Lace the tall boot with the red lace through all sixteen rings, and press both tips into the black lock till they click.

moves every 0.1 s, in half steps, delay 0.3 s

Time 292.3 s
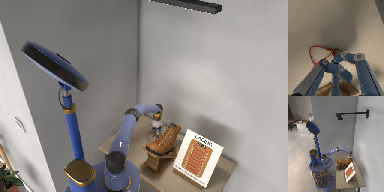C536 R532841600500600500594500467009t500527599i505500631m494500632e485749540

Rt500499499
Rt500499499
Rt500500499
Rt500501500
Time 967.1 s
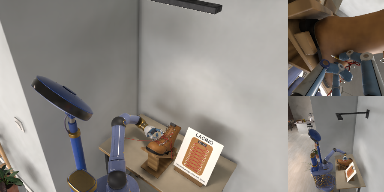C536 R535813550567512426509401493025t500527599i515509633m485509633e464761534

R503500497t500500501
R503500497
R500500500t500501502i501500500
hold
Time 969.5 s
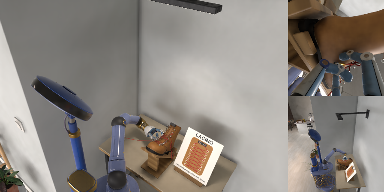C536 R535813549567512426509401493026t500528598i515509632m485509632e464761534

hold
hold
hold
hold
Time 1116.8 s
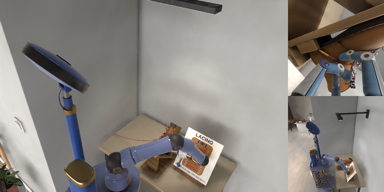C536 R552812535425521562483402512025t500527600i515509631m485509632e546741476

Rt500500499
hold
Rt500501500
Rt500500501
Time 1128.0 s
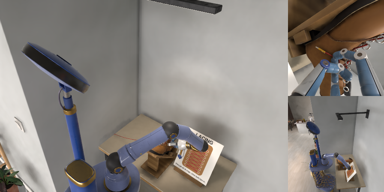C536 R550804537427544553466410528013t500527599i511494631m498497629e538724481

Rt500501500
Rt500500501
Rt500500502
Rt500500502
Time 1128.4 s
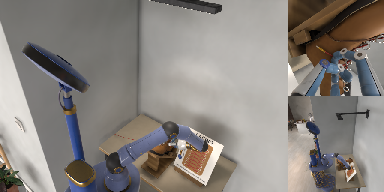C536 R550804537427544553466410528013t500527597i511494631m498497629e538724481

hold
Rt500500498
Rt500499498
hold
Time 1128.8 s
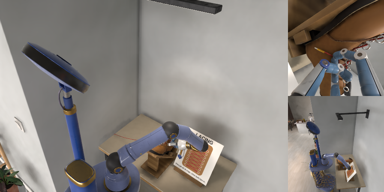C536 R550804537427544553466410528013t500527600i511494631m498497629e538724481

Rt500500499
hold
Rt500501500
Rt500500501
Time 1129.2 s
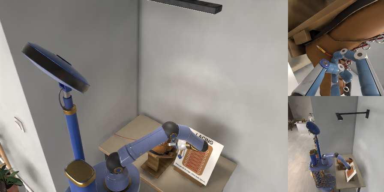C536 R550804537427544553466410528012t500526597i511494631m498497629e538724481

Rt500500502
Rt500501502
hold
Rt500500498
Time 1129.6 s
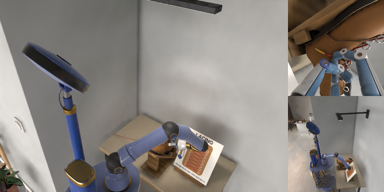C536 R550804537427544553466410528013t500527598i511494631m498497629e538724481

Rt500499499
hold
Rt500499499
R502492496499500497500t500500499
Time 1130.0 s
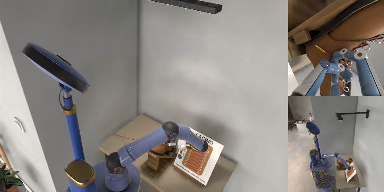C536 R550804537427544553466410528013t500527598i511494631m498497629e538724481

R509480489496502494500t500501500
R510454483488506477500m507499495
R506430481478510457500t500500502
R492418488469512442500t500500502
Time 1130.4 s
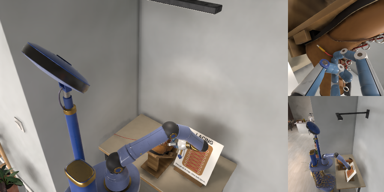C536 R550803536428545552464411528012t500527597i512496632m499498630e537722481

R482422496464510440500
R471438511456504443500t500500498
R461456524448498446500t500499499
R453470536444494449500t500499499
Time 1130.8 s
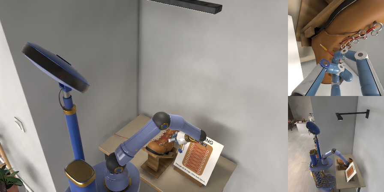C536 R551790533452574547442433546012t500527600i512496633m499498630e514697480

R449476541444494449500t500499499
R445490543445496447500t500500499
R446504546446498445500t500501500
R447518549447500443500
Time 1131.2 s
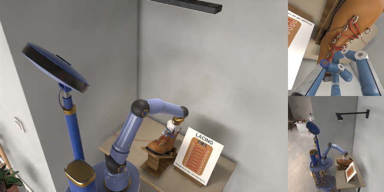C536 R543782537485598514424480561011t500527598i512496633m499499630e492687484

R451528546448502444500t500501501
R459540538447502443500t500501502
R473552532447502441500
R491566520449504442500t500499499
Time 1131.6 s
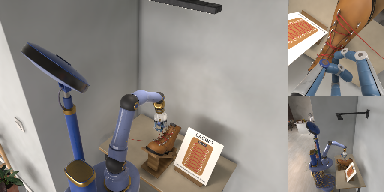C536 R532784546528592473428539558012t500527598i512496633m500499630e481691499

R503576508449504442500t500499499e451628625
R509570504457502450500e457626601
R508554501468502464500t500499499e471604570
R505532498481502478500t500500499
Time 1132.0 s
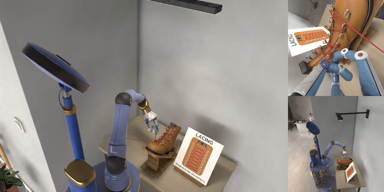C536 R530794550555563446451577540012t500528599i512496633m500499630e472711525

hold
Rt500501501
hold
Rt500501502
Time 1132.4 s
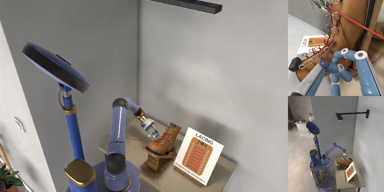C536 R532802550565538434470593524011t500527598i512496633m500499630e468726535

Rt500500501
Rt500499499
Rt500499499
Rt500499499
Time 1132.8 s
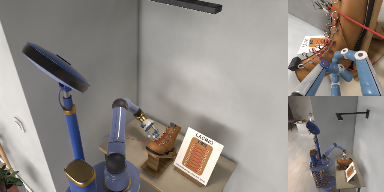C536 R532802550566537435471593523012t500528599i512496633m500499630e468726535

Rt500500499
R500496500501498503500
R496478498511498514500
R494458495524498529500t500500501
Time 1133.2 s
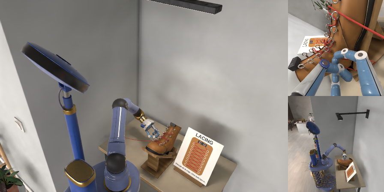C536 R532802550566537435471593524011t500527598i512496633m500499630e468726535

R493442492535496540500t500500502
R493434490541496545500
R502442486542498547500
R513452480543498550500t500500498
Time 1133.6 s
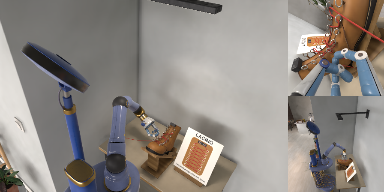C536 R530797550561554441458584533012t500527598i512496633m500499630e471710524

R527462475543498550500
R533470471544500548500
R536476468542500547500
R539480467541500549500
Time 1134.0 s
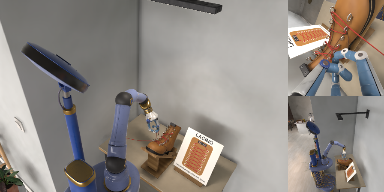C536 R532786546534589469430546555012t500527598i512496633m500499630e479692502

R541488468543500550500t500500501
R542496466546502549500
R543504467544502548500t500500502
R543510467544502548500m506498494
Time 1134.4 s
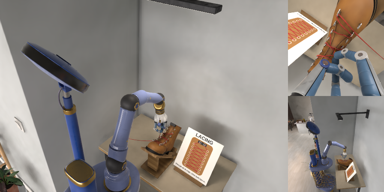C536 R538782541505600494422507562012t500527597i512496633m500499630e488687487

R543518469546502549500
R536526473543502550500t500500498e597548489
R526536481538498552500
R517544492533494552500
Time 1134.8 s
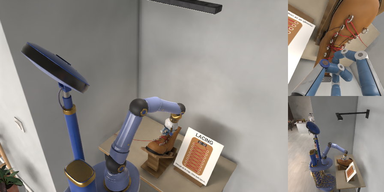C536 R546783535472592526428462558012t500527599i513496633m501499629e503690481

R508548497529492548500
R503548499525492542500
R497540503518496532500t500500501
R493532506514500522500
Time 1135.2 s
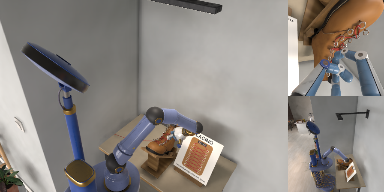C536 R550789533442567546447426541012t500527597i513496633m501499629e525706480

R491526505512500517500t500500502
R491524505511500514500t500501502
R497516503507502510500
Rt500500499
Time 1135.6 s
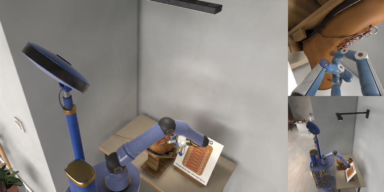C536 R549796533428547552463412529012t500527598i513496633m501499629e535718479

Rt500499499
hold
Rt500499499
hold
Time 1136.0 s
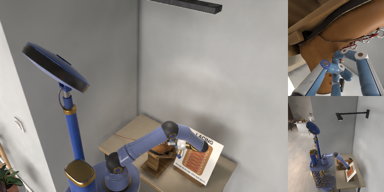C536 R548799534426540554469408525012t500527599i513496633m501499629e537721479

hold
Rt500501501
hold
Rt500501502
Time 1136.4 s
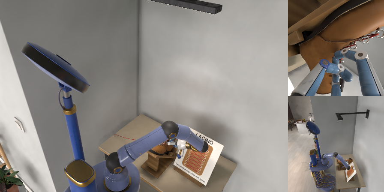C536 R548799534426540554469409525012t500527598i513496633m501499629e537721479

hold
Rt500499499
Rt500499499
Rt500499499
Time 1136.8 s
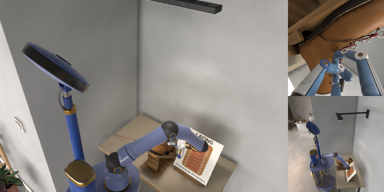C536 R548799534426540554468409525012t500528599i513496633m501499629e537721479

Rt500500499
hold
hold
Rt500500501
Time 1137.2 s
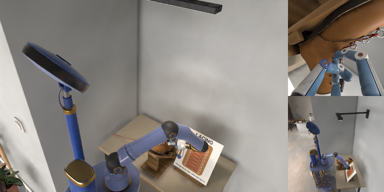C536 R548799534426540554468409525012t500527598i513496633m501499629e537721479

hold
Rt500501502
hold
Rt500500499
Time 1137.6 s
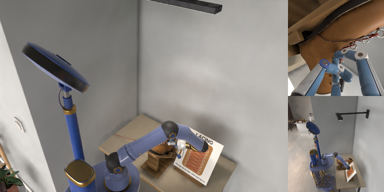C536 R548799534426540554468409525012t500527598i513496633m501499629e537721479

Rt500499499
hold
Rt500499499
hold
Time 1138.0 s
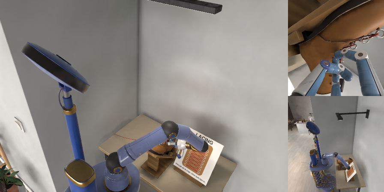C536 R548799534426540554468409525012t500527598i513496633m501499629e537721479

Rt500501500
Rt500501501
hold
Rt500500502
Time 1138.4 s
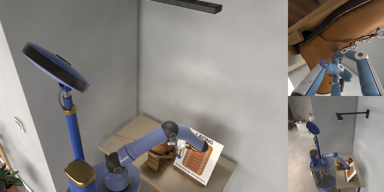C536 R548799534426540554468409525012t500526597i513496633m501499629e537721479

hold
Rt500499499
hold
hold
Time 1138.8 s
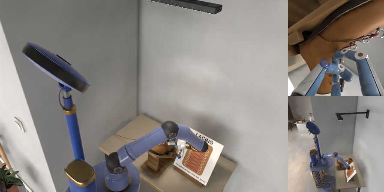C536 R548799534426540554468409525012t500527599i513496633m501499629e537721479

Rt500500499
hold
hold
Rt500501501
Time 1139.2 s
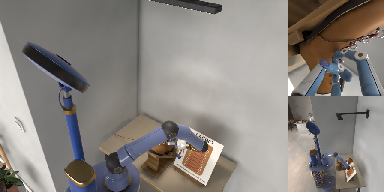C536 R548799534426540554468409525012t500526598i513496633m501499629e537721479

Rt500501502
Rt500501502
hold
Rt500499499
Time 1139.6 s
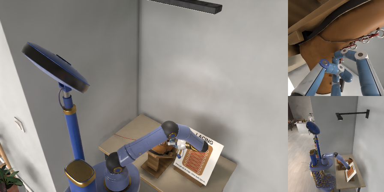C536 R548799534426540554468409525012t500527598i513496633m501499629e537721479

Rt500499499
hold
Rt500500499
hold
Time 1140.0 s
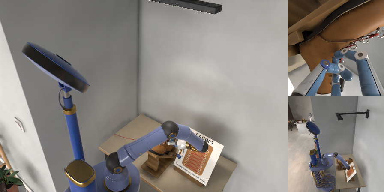C536 R548799534426540554468409525012t500527599i513496633m501499629e537721479

hold
Rt500500501
Rt500500502
hold
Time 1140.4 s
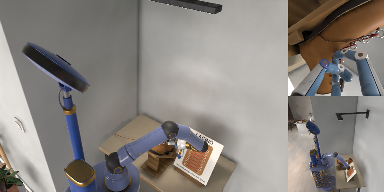C536 R548799534426540554468409525012t500527598i513496633m501499629e537721479

hold
Rt500500498
hold
hold
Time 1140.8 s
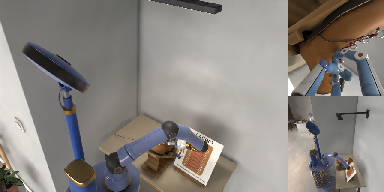C536 R548799534426540554468409525012t500527599i513496633m501499629e537721479

hold
hold
Rt500500501
hold
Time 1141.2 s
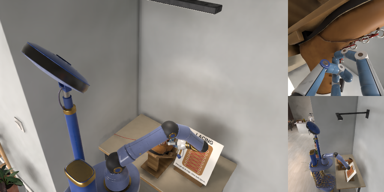C536 R548799534426540554468409525012t500527597i513496633m501499629e537721479

Rt500500502
hold
hold
Rt500500498
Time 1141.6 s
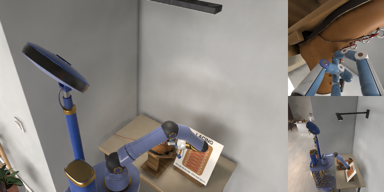C536 R548799534426540554468409525012t500527598i513496633m501499629e537721479

hold
hold
hold
hold
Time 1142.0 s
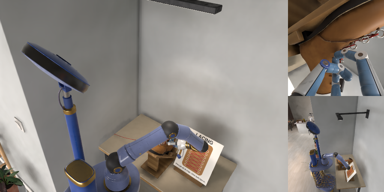C536 R548799534426540554468409525012t500527598i513496633m501499629e537721479

Rt500500501
hold
Rt500500502
hold
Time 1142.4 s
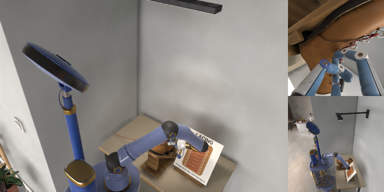C536 R548799534426540554468409525012t500527597i513496633m501499629e537721479

hold
Rt500500498
hold
hold
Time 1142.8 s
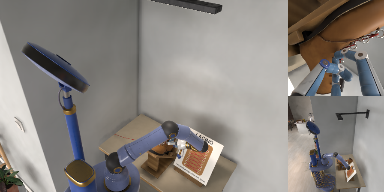C536 R548799534426540554468409525012t500527599i513496633m501499629e537721479

hold
hold
Rt500500501
hold
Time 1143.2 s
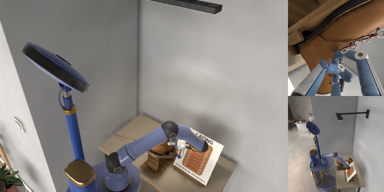C536 R548799534426540554468409525012t500527597i513496633m501499629e537721479

Rt500500502
Rt500500502
hold
Rt500500498
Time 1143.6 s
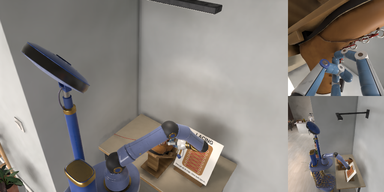C536 R548799534426540554468409525012t500527598i513496633m501499629e537721479

Rt500499499
Rt500499499
Rt500500499
Rt500500499
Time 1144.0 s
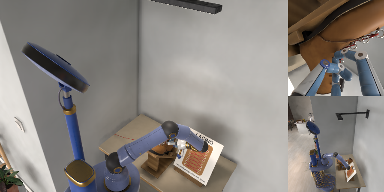C536 R548799534426540554468409525012t500527598i513496633m501499629e537721479

Rt500501500
hold
Rt500501502
hold
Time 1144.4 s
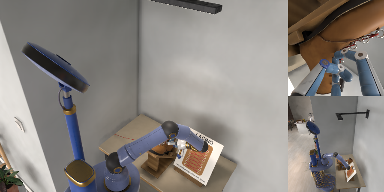C536 R548799534426540554468409525012t500527597i513496633m501499629e537721479

hold
Rt500499499
Rt500499499
Rt500497503i494503500m503499498
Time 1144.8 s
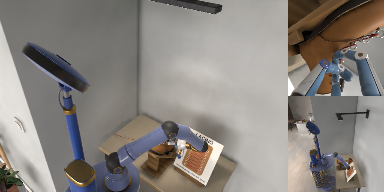C536 R548799534426540554468409525012t500528599i513496633m501499629e537721479

R504494495499500497500t500474529i496504499m492506503
R514484489496500494500t500464532i501507499m487508503
R511464485485502476500t500463526i506508499m486509502
R497442488470508449500t500476512i505509500
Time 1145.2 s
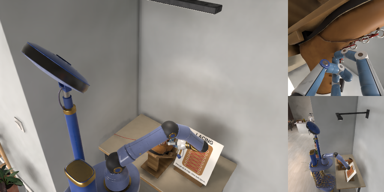C536 R548799534426541554468409525010t500526601i512497633m500499630e537720479

R481428494460510432500t500485506i503505500
R475424497455510425500i500504500
R478438501456526443500i500502500
R480458506459552469500
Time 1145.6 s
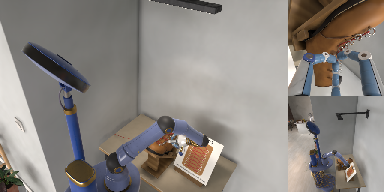C536 R549789531447571546444430543016t500486632i515507633m486508633e519700479

R481474509466572489500t500499500
R482482511468582499500
R479486513471586502500
R478488514471586502500
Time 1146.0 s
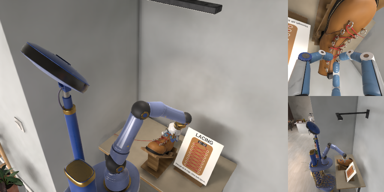C536 R545780532482593532450463579019t500483633i515509633m485509633e493685477

R477490516471586502500
R479492517472586503500
R479494517472588503500
R479496517473586501500
